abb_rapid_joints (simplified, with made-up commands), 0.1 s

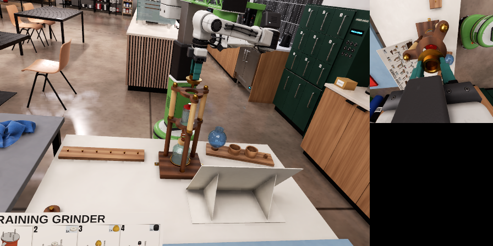R joints -9 100 82 96 -101 -97 13, 678 -309 501, 0 0 -100, -98 20 0, 43. Torso joints 527. Base. Camera 1621 -808 818, -79 41 -47, 39 91 15
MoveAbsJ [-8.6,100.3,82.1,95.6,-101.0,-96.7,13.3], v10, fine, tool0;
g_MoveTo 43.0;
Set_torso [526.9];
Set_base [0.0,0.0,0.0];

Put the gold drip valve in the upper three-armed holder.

MoveAbsJ [-8.7,99.0,82.9,96.2,-99.7,-95.9,13.0], v80, fine, tool0;
g_MoveTo 33.1;
